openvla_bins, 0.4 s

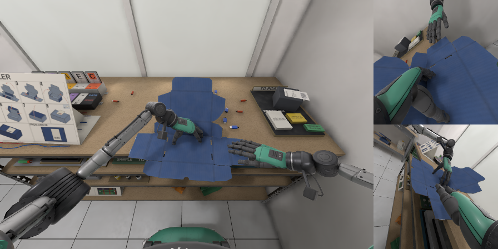R 247 164 541, -26 53 81, -81 -57 11, 30, tips 56 104 74, 26 143 97, 4 153 101, -18 145 97, -40 123 85. L 2 76 612, 3 68 73, -99 11 -7, 96, tips 15 12 122, 21 -106 124, 4 -107 125, -12 -107 122, -28 -104 102. Base. Head 0 42. Camera 1334, 0 -68 -73

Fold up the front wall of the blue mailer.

128 128 128 129 128 127 79 128 128 128 128 128 128 128 128 128 128 128 128 128 128 128 128 128 128 128 128 128 255 128 129 127 128 128 128 128 128 128 128 128 128 128 128 128 128 128 128 128 128
